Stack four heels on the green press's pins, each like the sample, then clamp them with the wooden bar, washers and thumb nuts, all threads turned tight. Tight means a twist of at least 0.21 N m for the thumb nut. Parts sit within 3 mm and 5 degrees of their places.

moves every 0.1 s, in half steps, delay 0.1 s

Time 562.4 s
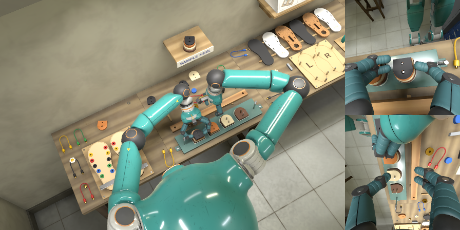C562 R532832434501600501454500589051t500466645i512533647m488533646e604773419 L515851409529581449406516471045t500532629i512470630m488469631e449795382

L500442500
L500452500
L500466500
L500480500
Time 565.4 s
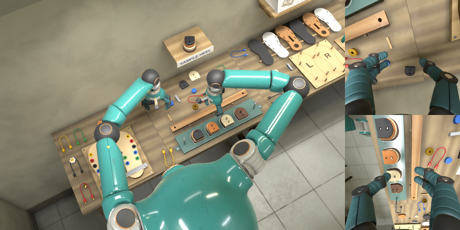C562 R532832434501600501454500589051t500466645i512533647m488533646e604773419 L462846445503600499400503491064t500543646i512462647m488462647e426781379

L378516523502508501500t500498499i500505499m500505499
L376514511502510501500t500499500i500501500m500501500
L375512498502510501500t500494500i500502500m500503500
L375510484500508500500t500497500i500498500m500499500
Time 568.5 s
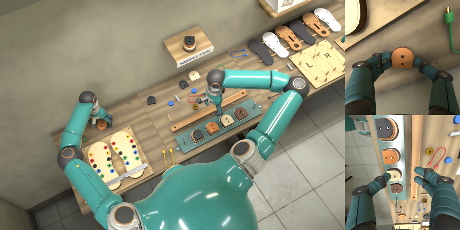C562 R532832434501600501454500589051t500466645i512533647m488533646e604773419 L399865433501600499400501504046t500533646i512470647m488471647e394790360

Lt500499500i500501500m500501500
L502498501t500496499i500502499m500502499
L500488500t500491498i500505499m500505499
L501466498t500488497i500508498m500508498
L501444498
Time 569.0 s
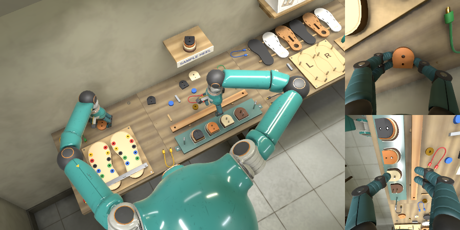C562 R532832434501600500454500589051t500466645i512533647m488533646e604773419 L399863433502600499400502504043t500532645i512471647m488472647e393788360

L502436497i500509498m500509498
L500440496
L500466500
L498494503
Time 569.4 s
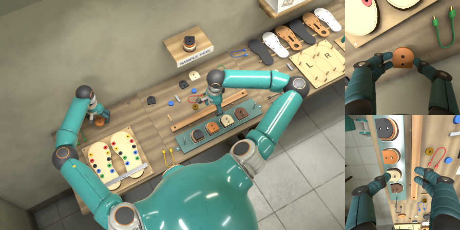C562 R532831434501600501454500589051t500466645i512533647m488533646e604773419 L399851432502600500400502504042t500531645i512472646m488472647e392782359

L500506504
hold
hold
hold
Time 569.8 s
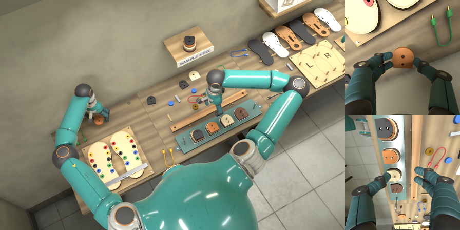C562 R532832434501600501454500589051t500466645i512533647m488533646e604773419 L399851433502600499400502504042t500531645i512472646m488472647e392783359

B500499500
B500496500
B500493500
B500489500
B500484500
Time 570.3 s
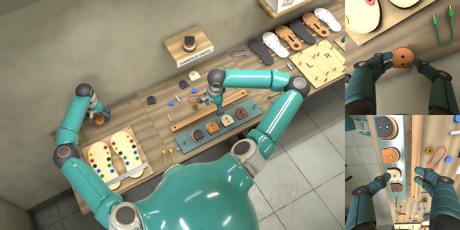C562 R534831435501600501454500589051t500466645i512533647m488533646e607773420 L401851434502600499400502504042t500531645i512472646m488472647e395783361

B500480500
B499478500
B499475500
B500472500
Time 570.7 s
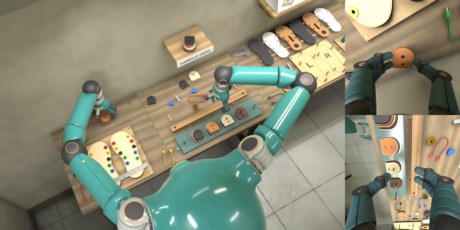C562 R542832439501600501454500589051t500466645i512533647m488533646e615773425 L409851438502600499400502504042t500531645i512472646m488472647e403783365

B500469499
B499467499
B499465500
B500464500
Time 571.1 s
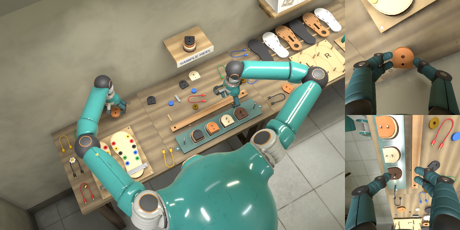C562 R554832445501600500454500589051t500466645i512533647m488533646e628773431 L421851444502600499400502504042t500531645i512472646m488472647e416783372

B500463500
B499462500
B499462500
L501498498 B499462499
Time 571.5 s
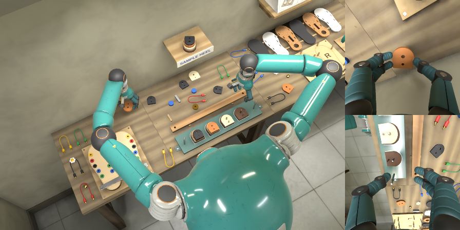C562 R569832453501600500454500589051t500466645i512533647m488533646e643773439 L436851452502600499400502504042t500531645i512472646m488472647e431783379

B500463499
B500465500
B500466500
B499467500
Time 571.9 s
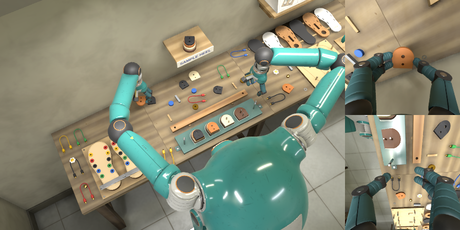C562 R583832460501600500454500589051t500466645i512533647m488533646e657773446 L451851459502600499400502504042t500531645i512472646m488472647e445783386

B499470500
B499473500
B500475500
B500478500
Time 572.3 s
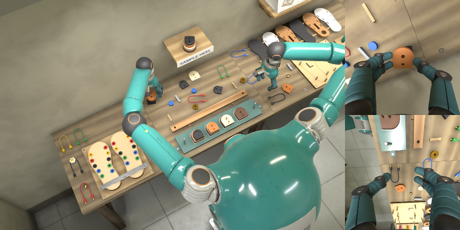C562 R595832465501600501454500589051t500466645i512533647m488533646e669773451 L462851465502600499400502504042t500531645i512472646m488472647e456783392

B500482500
B500486500
B500490500
B500493500
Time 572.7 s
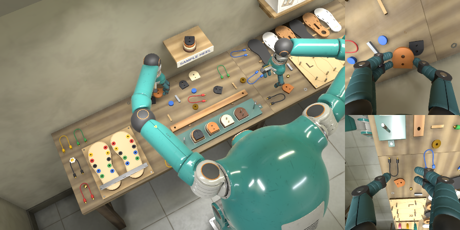C562 R602832469501600500454500589051t500466645i512533647m488533646e674773454 L469851468502600499400502504042t500531645i512472646m488472647e462783395

hold
hold
hold
L502490497500508500500
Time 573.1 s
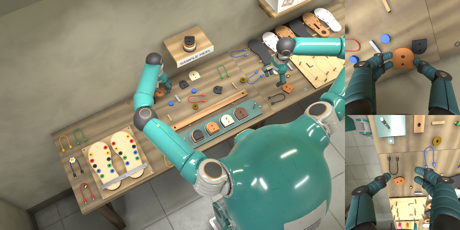C562 R603832470501600501454500589051t500466645i512533647m488533646e675773455 L470851469502600499400502504042t500531645i512472646m488472647e463783395

L510478492500518500500
L531466474500534500500
L554464454500550500500
L570468436503558499500
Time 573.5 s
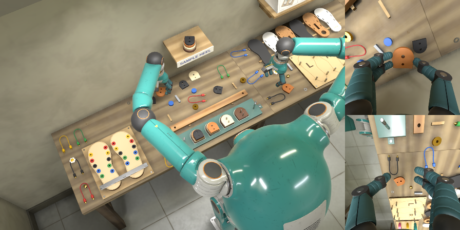C562 R603832470501600500454500589051t500466645i512533647m488533646e675773455 L475846465501600499403502523042t500531645i512472646m488472647e459779391

L580478430501562498500
L588484430500564500500
L591488432500562500500
L592492435498562499500
